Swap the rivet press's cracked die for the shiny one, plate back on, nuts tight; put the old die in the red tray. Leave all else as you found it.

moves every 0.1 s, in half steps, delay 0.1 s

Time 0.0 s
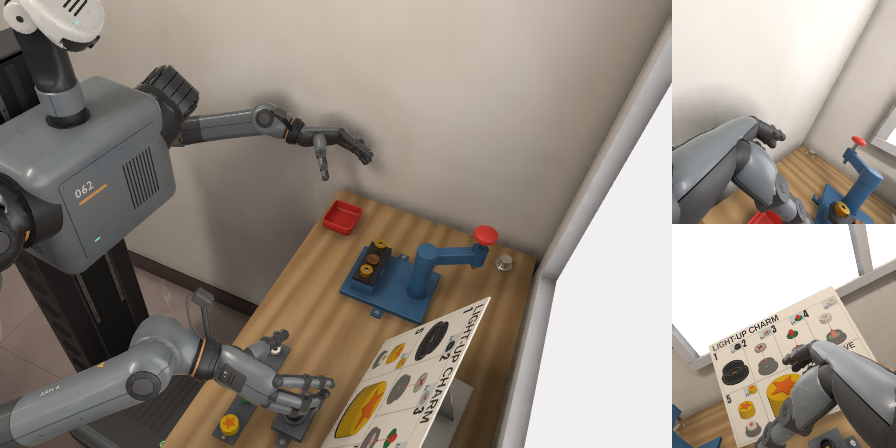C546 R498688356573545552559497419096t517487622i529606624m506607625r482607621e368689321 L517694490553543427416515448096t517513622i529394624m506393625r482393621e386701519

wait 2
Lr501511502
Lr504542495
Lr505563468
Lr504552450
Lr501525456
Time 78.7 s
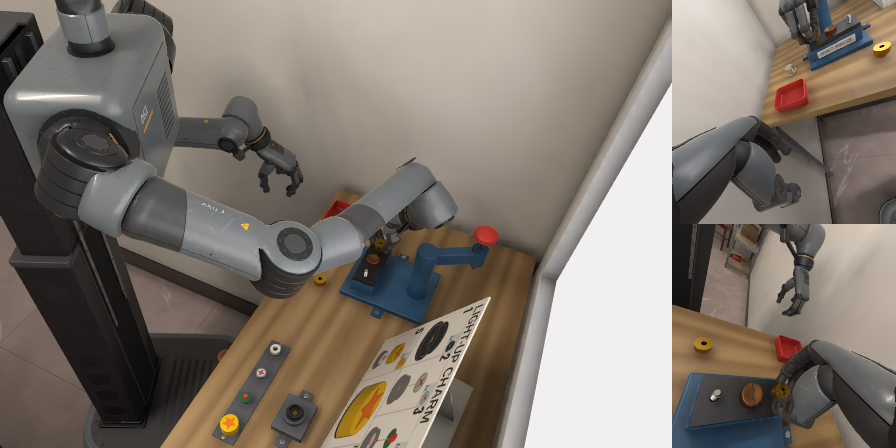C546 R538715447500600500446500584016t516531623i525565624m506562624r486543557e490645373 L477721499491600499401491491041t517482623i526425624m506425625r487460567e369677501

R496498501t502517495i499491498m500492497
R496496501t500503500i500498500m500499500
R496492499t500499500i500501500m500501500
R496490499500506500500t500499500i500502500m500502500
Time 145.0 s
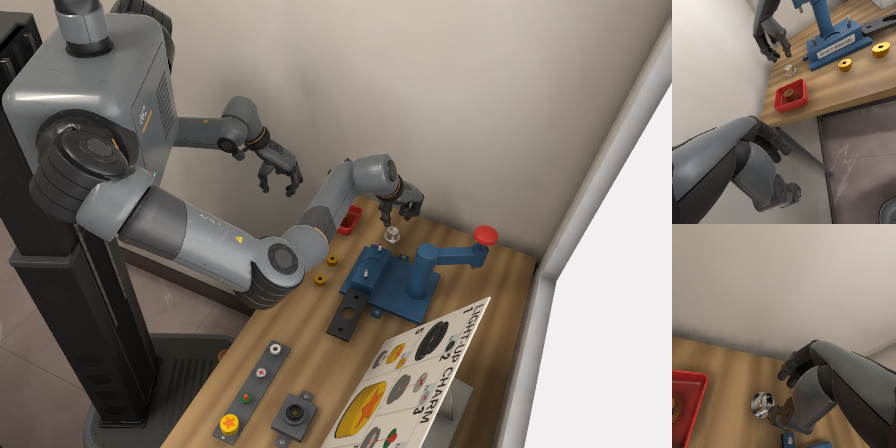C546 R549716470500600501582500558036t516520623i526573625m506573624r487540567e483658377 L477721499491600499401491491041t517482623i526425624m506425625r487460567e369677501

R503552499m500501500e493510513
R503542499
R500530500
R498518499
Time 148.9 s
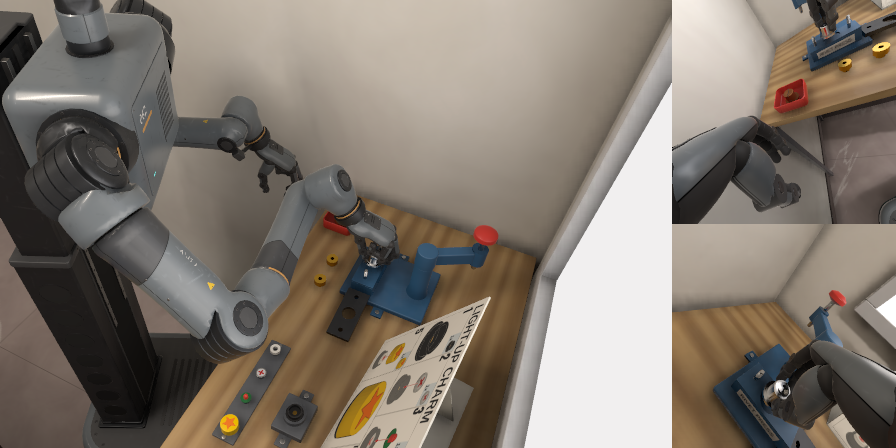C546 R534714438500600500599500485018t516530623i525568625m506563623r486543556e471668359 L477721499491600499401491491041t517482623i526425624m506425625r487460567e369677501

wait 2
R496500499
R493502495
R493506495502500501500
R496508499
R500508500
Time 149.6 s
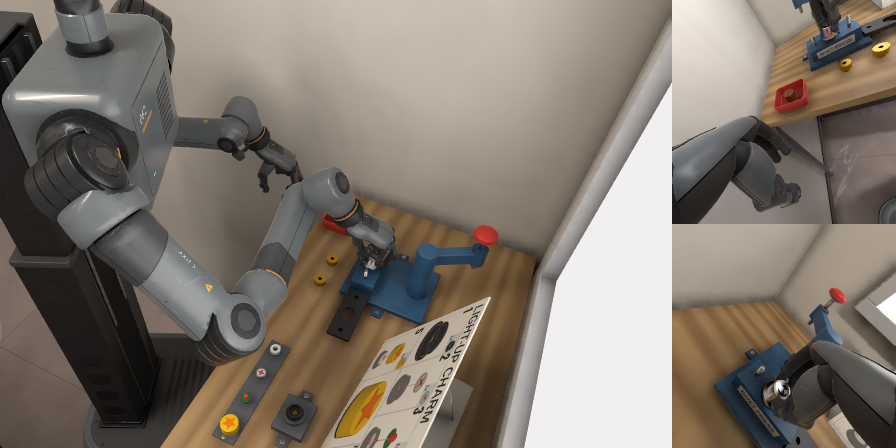C546 R533715437500600500599500485018t516530623i525568625m506563623r486543556e470668358 L477721499491600499401491491041t517482623i526425624m506425625r487460567e369677501

R499508502
hold
hold
hold
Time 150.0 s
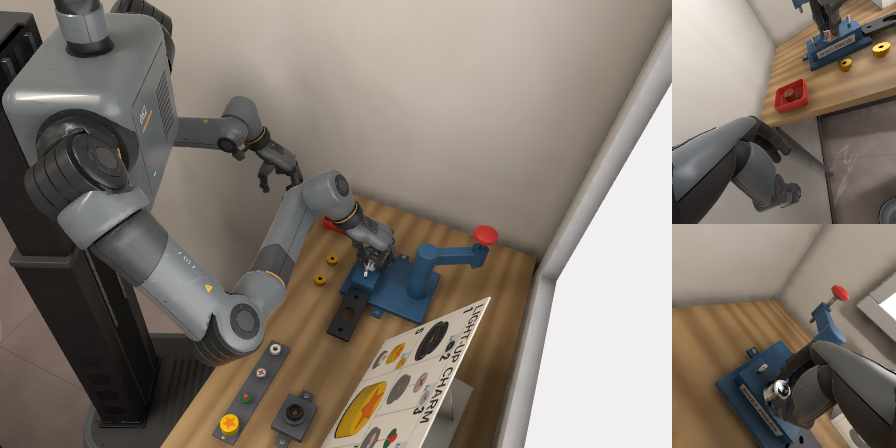C546 R533717438500600500599500485018t516530623i525568625m506563623r486543556e469668358 L477721499491600499401491491041t517482623i526425624m506425625r487460567e369677501

R500502500
R500506500
hold
hold
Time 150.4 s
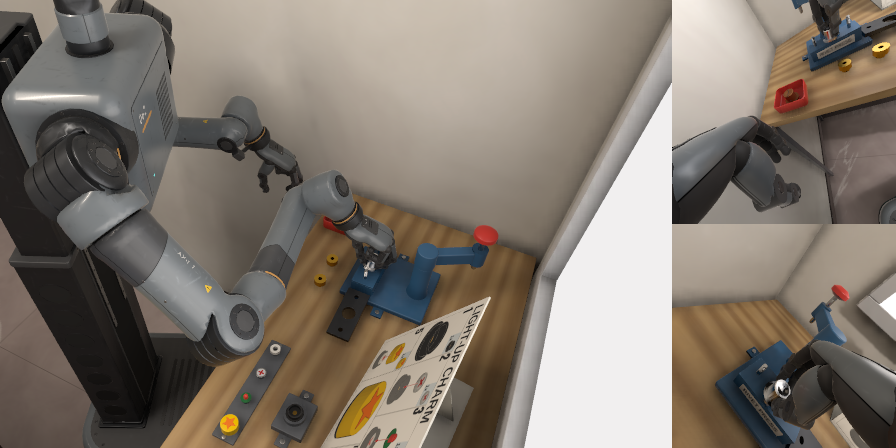C546 R533717438500600501599500485018t516531623i525568625m506563623r486543556e469669358 L477721499491600499401491491041t517482623i526425624m506425625r487460567e369677501

Rt503511497i499490497m500496498
Rt501504499i500497499m500499499
R500502500t500499500i500501500m500501500
R500500500t500499500i500501500m500501500
R500496500t500498500i500501500m500502500
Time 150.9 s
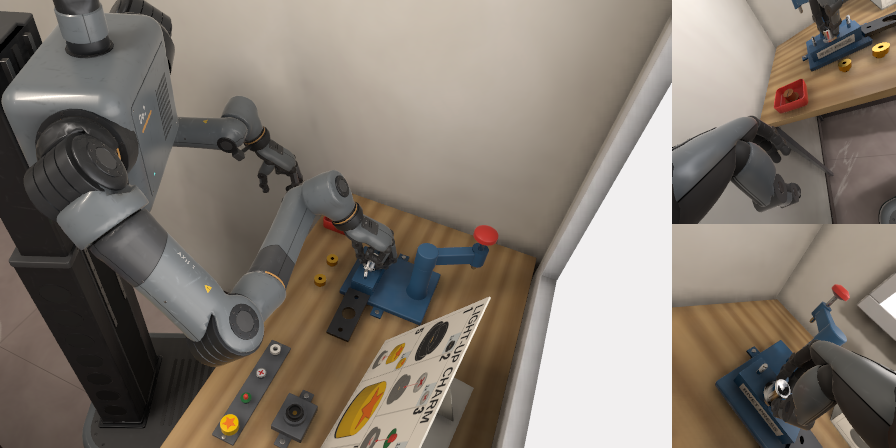C546 R533717438500600501599500485021t516529623i526570625m506564623r486543556e469669358 L477721499491600499401491491041t517482623i526425624m506425625r487460567e369677501

R497490501t500498500i500502500m500502500
R498468499t500494500i500505500m500507500r500499502
R496450492500502500500t500488501i501510500m500512501r500499505
R485456465505512498500t500483501i501513500m500517501r500499505
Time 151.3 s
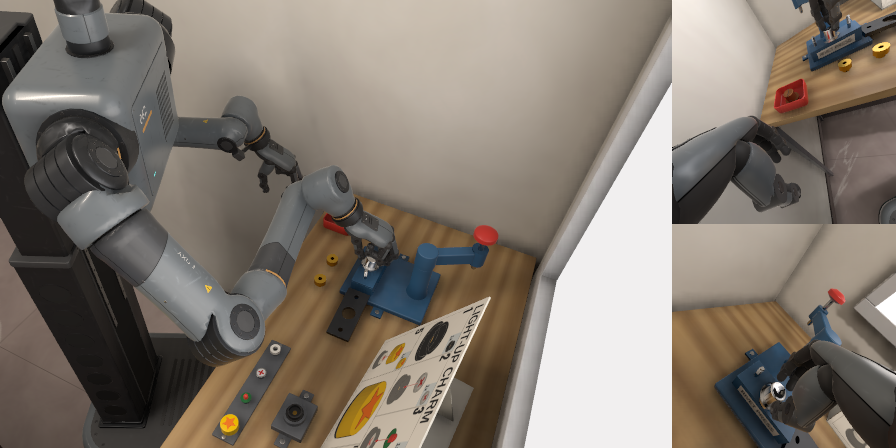C546 R532713437500600501599500485029t516525623i526573625m506569624r487542557e470668358 L477721499491600499401491491041t517482623i526425624m506425625r487460567e369677501

R471476432511524498500t501481501i501516500m500518501r500499505e464504445
R461496406516534497500i501510500m500513500r500499505e439508426
R457510398517536495500t500492500r500499505e425506423
R462530415511526498500
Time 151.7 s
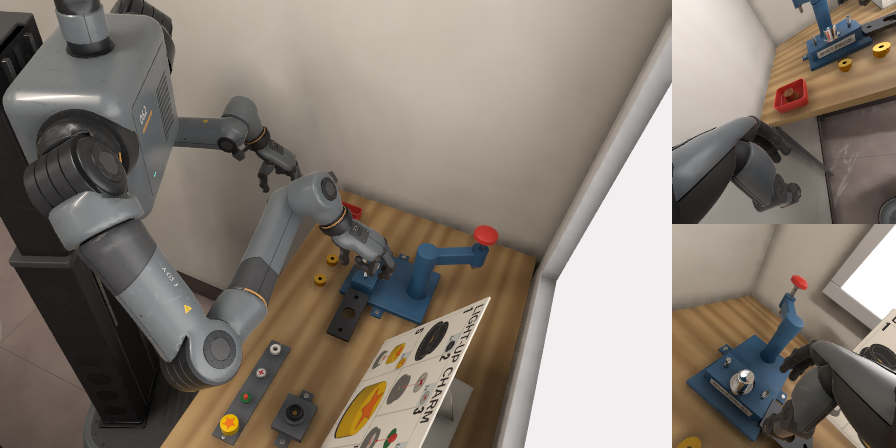C546 R526708423503600509594500466066t517506624i527589625m506589625r487540564e463669347 L477721499491600499401491491041t517482623i526425624m506425625r487460567e369677501

R472542439504512499500
R483540464
R491528482
R496516492
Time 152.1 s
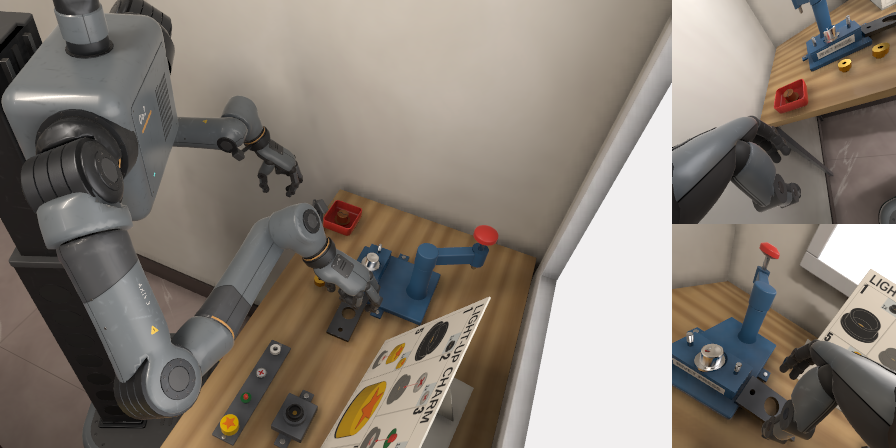C546 R521716411505599513591500458069t516504624i527589625m506590624r487540566e450669337 L477721499491600499401491492041t517482623i526425624m506425625r487460567e369677501

hold
hold
hold
R501512498
R501526496
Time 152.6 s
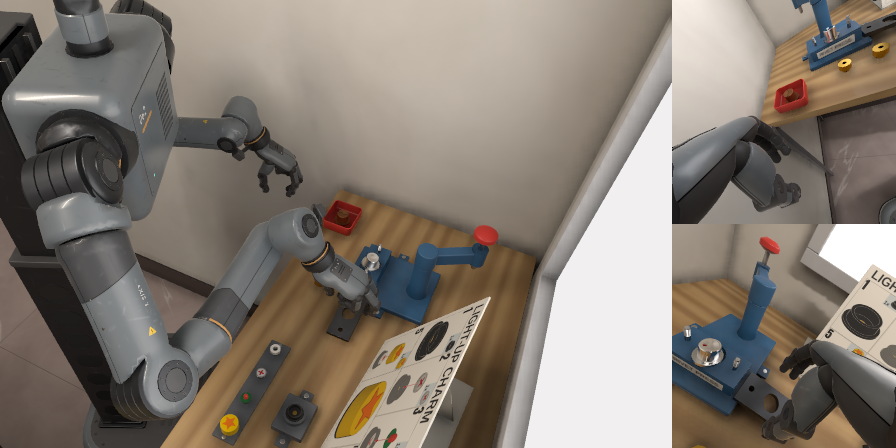C546 R520717410505599512591500458069t516504624i527589625m506590624r487540566e449669336 L477721499491600499401491491041t517482623i526425624m506425625r487460567e369677501

R499540496
R499546496e493504502
R499542497e497504501
R501530498
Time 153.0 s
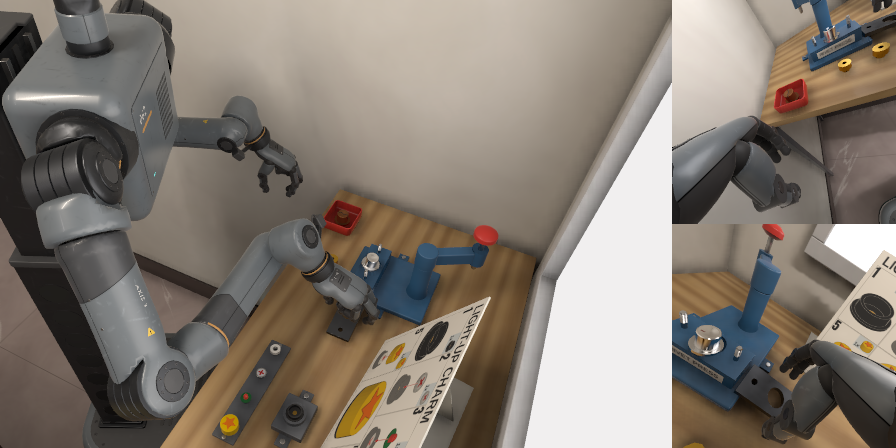C546 R520725410505599512591500458069t516504624i527589625m506590624r487540566e448670337 L477721499491600499401491491041t517482623i526425624m506425625r487460567e369677501

R500518500
R500510500
hold
hold
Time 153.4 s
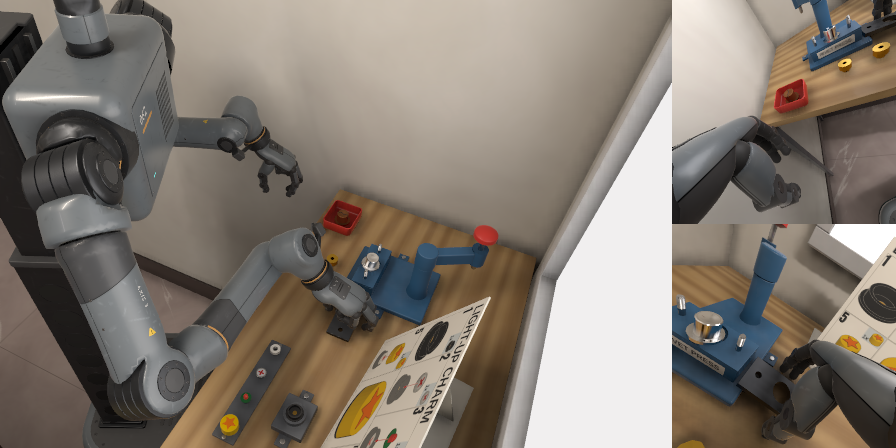C546 R521729409506599512591500459069t516504624i527589625m506590624r487540566e447671337 L477721499491600499401491491041t517482623i526425624m506425625r487460567e369677501

R500504500
hold
Rt500501500i500499500m500497501
Rt500504500i500497500m500495501
hold
Rt500504500i500497500m500495500
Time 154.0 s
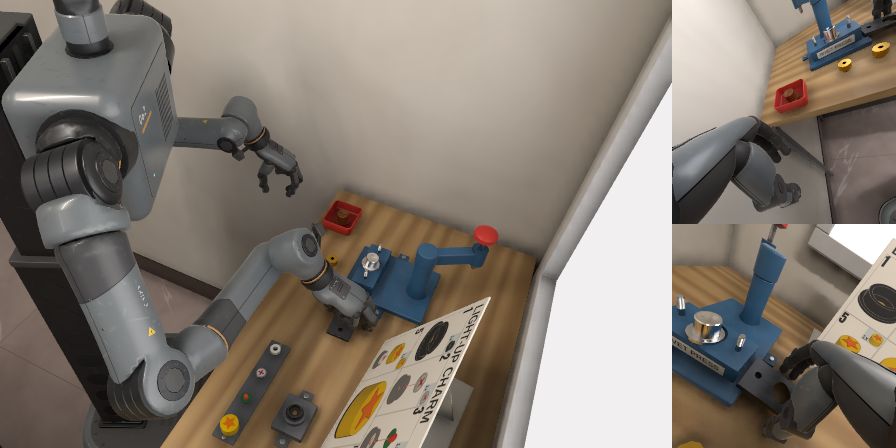C546 R521729409506599512591499458066t517506624i527588625m506589625r487540566e447671337 L477721499491600499401491491041t517482623i526425624m506425625r487460567e369677501

Rt500503500i500497500m500495500
Rt500503500i500497500m500495500
Rt500503500i500497500m500495500
Rt500503500i500496500m500495500
Rt500503500m500495500
Rt500504499i500496499m500495500
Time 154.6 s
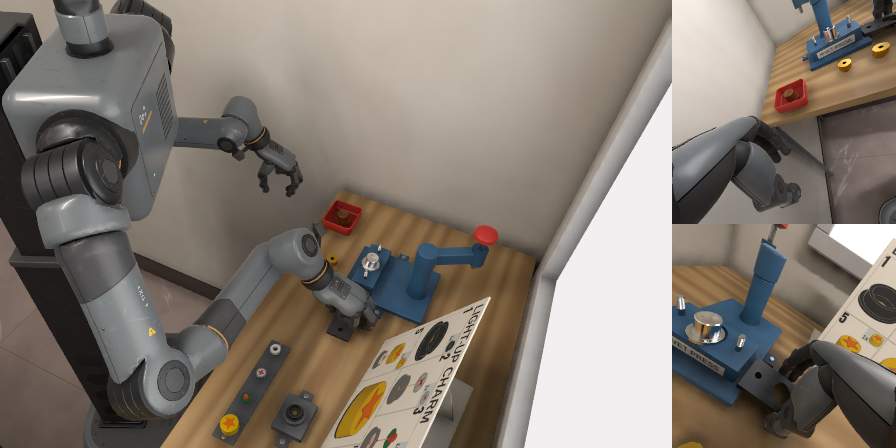C546 R521729409506599512591499459056t517510624i527583625m506584624r487540566e447671337 L477721499491600499401491491041t517482623i526425624m506425625r487460567e369677501

Ri500495499m500495500
Rt500504500i500495500m500495500
Rt500499500i500495500m500495500
Ri500501500m500495500
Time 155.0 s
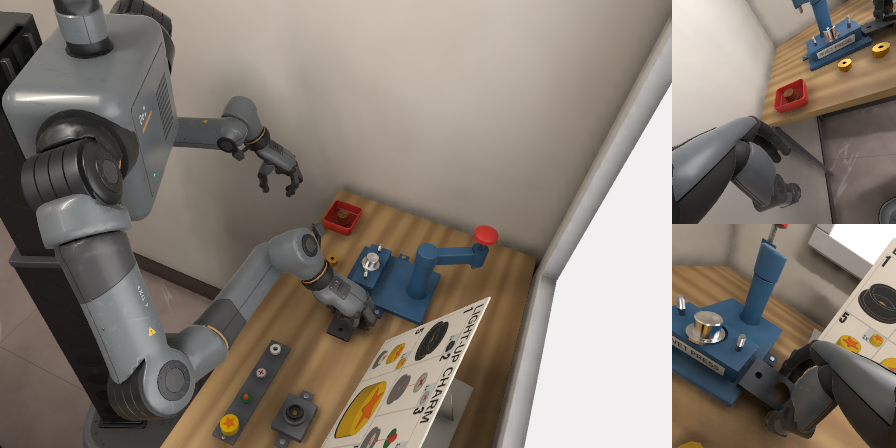C546 R521729409506599512591499459049t517513623i526578624m506581624r487540566e447671337 L477721499491600499401491491041t517482623i526425624m506425625r487460567e369677501

Rm500495500
hold
Rm500499500
Rt501520498i499491499m500492498r500500499
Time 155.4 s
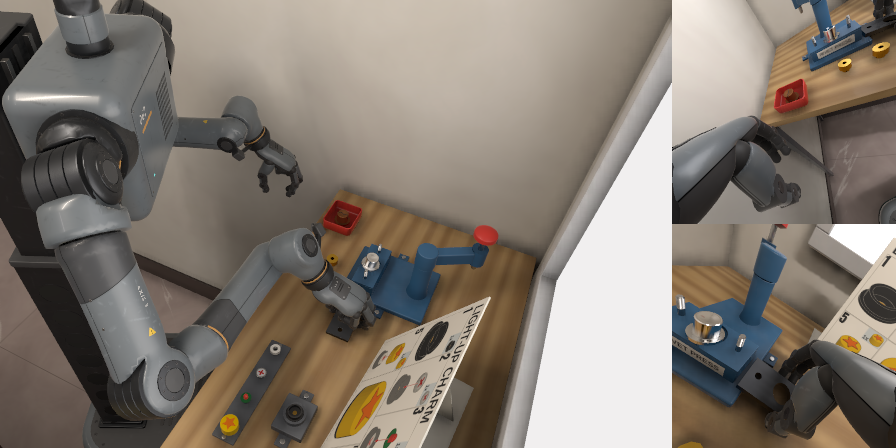C546 R521729409506599512591499459049t517512623i526579624m506577624r487540566e447671337 L477721499491600499401491491041t517482623i526425624m506425625r487460567e369677501

Rt503539490i498481497m500483495r500500497
Rt506551480i498474493m500475491
R498502499t506549481r500500497
R498492499t507549480i498472492m500472490r500500497
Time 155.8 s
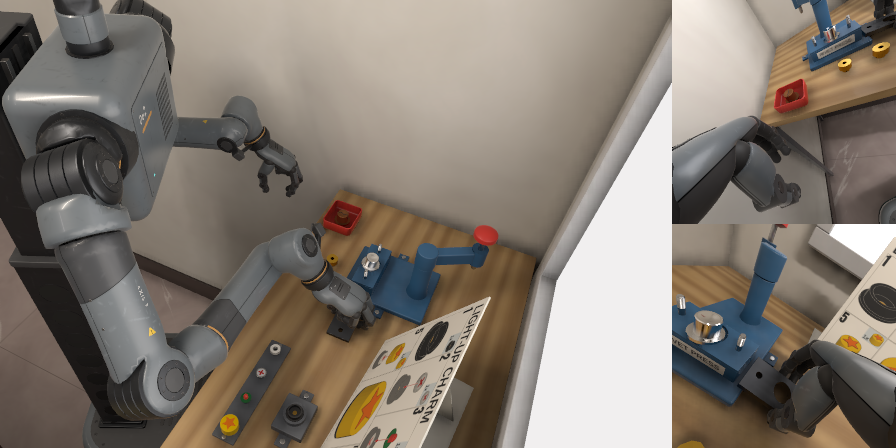C546 R521729409506599512591500459043t516517623i526577624m506577624r487540564e447671337 L477721499491600499401491491041t517482623i526425624m506425625r487460567e369677501

R497478497499500502500r500500497
R499452497493500502500t507550479r500500497
R500430500488500504500
R501420503485500507500m500474490r500501497e535484508
